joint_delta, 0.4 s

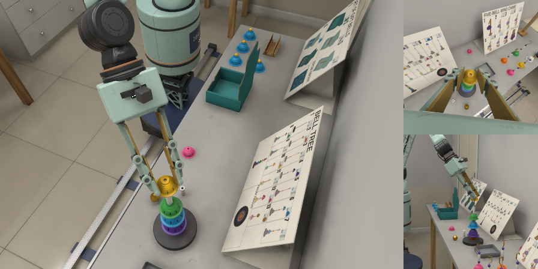R joints 71 37 92 49 26 108, 464 -903 312, 48 -39 -79, -62 -78 0, 42. Torso joints 94. Base. Camera 679 -1186 935, -24 55 -80, 92 39 -1

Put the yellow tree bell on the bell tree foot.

R500503502506497494486 B500500500
